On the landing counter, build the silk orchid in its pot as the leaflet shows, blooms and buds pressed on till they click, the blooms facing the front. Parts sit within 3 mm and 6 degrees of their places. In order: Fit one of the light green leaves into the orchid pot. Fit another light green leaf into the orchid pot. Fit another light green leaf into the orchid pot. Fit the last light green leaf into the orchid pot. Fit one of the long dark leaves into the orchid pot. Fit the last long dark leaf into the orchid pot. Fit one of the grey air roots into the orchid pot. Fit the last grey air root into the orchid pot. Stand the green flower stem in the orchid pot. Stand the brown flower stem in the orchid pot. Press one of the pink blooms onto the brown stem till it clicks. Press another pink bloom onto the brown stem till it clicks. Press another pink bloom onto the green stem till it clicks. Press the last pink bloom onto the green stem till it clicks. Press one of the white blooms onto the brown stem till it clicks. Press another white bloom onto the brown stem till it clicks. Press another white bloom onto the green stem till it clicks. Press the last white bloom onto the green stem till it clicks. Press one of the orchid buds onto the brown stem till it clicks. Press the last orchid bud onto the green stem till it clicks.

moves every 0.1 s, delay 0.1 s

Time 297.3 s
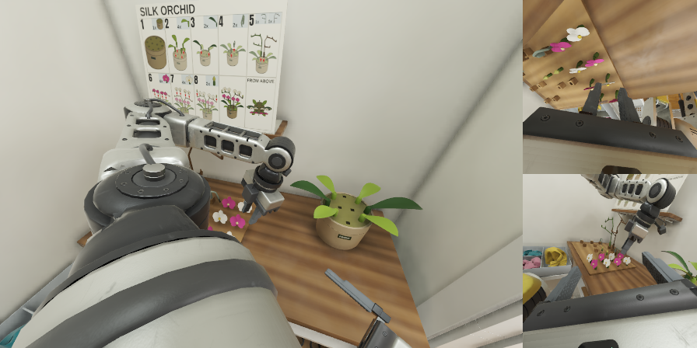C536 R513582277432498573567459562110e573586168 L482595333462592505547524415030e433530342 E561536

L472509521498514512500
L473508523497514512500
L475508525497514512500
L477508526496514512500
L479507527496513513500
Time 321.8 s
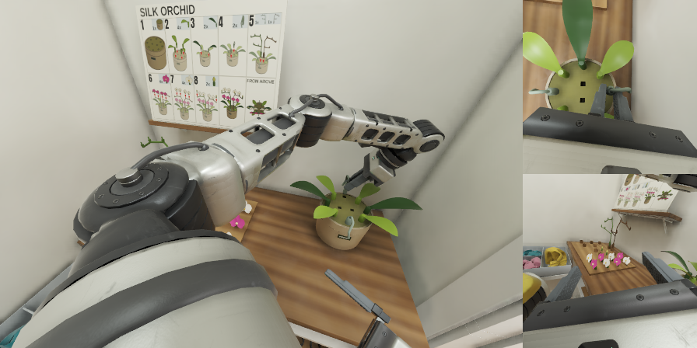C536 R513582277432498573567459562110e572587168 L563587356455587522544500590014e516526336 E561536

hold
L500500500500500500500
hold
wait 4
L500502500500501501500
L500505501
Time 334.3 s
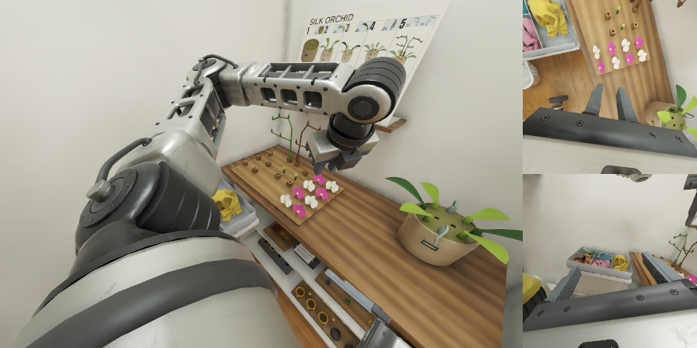C536 R513582277432498573567459562110e572587168 L532557336504588547598486517025e470513350 E561536

B521500500
B537500501
B547500501
B548500501
B541500500
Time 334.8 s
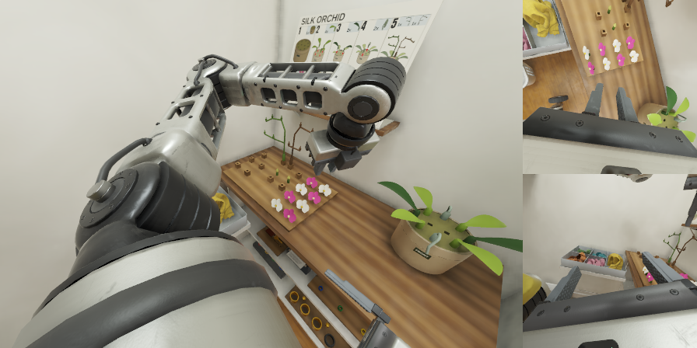C536 R513582277432498573567459562110e572587168 L532557336504588547598486517025e470513350 E561536

B528500500
hold
hold
hold
hold
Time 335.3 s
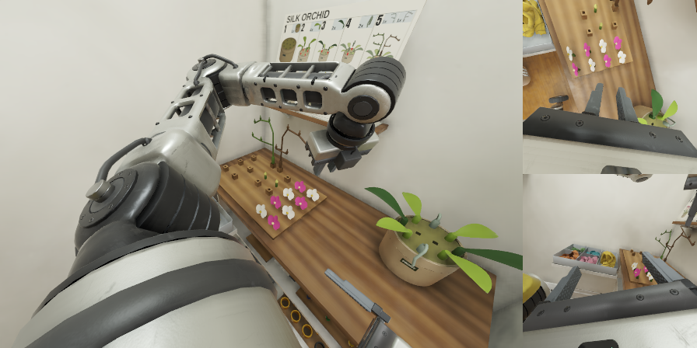C536 R513582277432498573567459562110e572587168 L532557336504588547598487517025e470513350 E561536

hold
hold
hold
E497500
E479499
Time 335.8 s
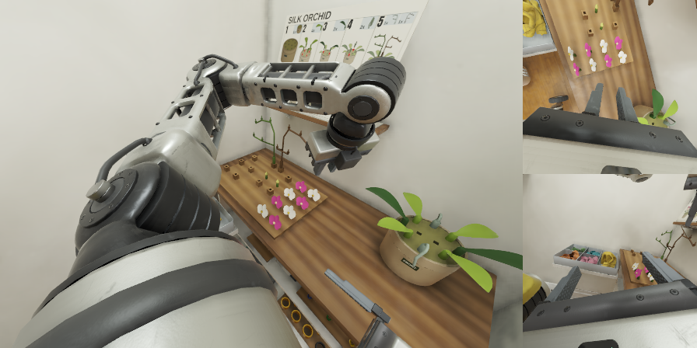C536 R513582277432498573567459562110e572587168 L532557336504588547598486517025e470513350 E561536

E449498
E420497
E407497
E415497
E443498
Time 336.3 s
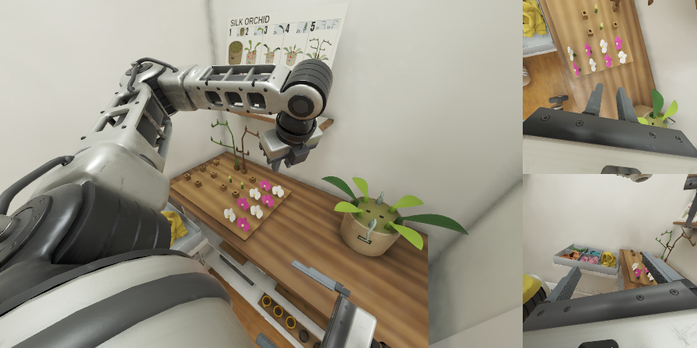C535 R499582280414498551547459578110e586587192 L501557342491588546589486544025e437513338 E545535

hold
hold
hold
hold
hold
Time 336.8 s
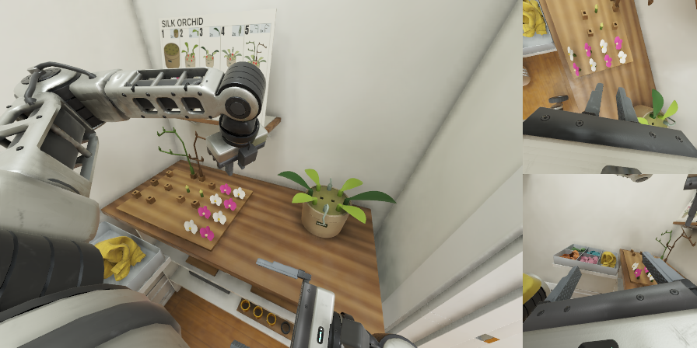C535 R488582279406498533531459586110e591587210 L478557341482588544579486560025e416513324 E533535

hold
L506503502498503499500
L513506504496506497500
L518510505493509495500
L520513504491512493500
L520515504491514492500
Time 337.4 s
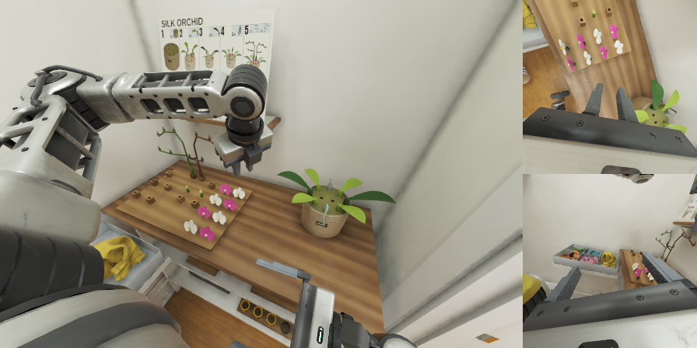C535 R488582279406498533531459586110e591587210 L485561343493593536585486551025e417515325 E533535

L519515504491514491500
L516516506491514490500
L514517507492513490500
L510519510494513489500
L506521513495513488500
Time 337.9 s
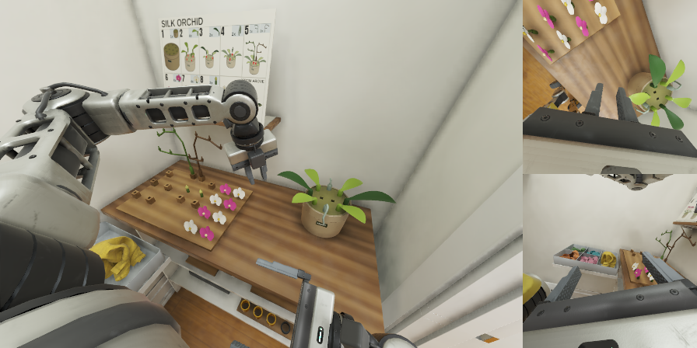C535 R488582279406498533531459586110e591587210 L493569346515596522592478533025e414520324 E533535

L499523517497512489500
L492526521499511490500
L484529526501509491500
L476532529503508492500
L470531529506507495500
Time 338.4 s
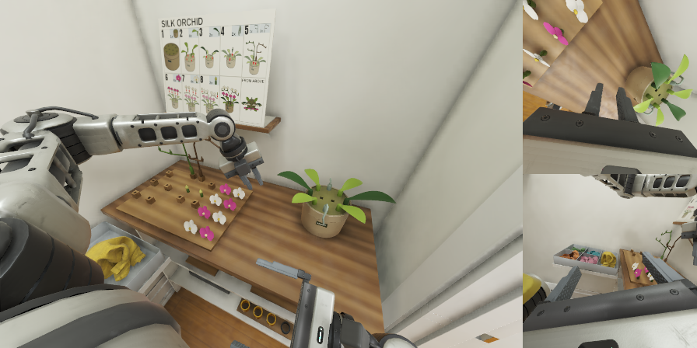C535 R488582279406498533531459586110e591587210 L487586359539591514591460513025e403530318 E533535

L466529529508506497505
L464525530510506499500
L462522531512505501500
L460519532513505502500
L458516533514505503500
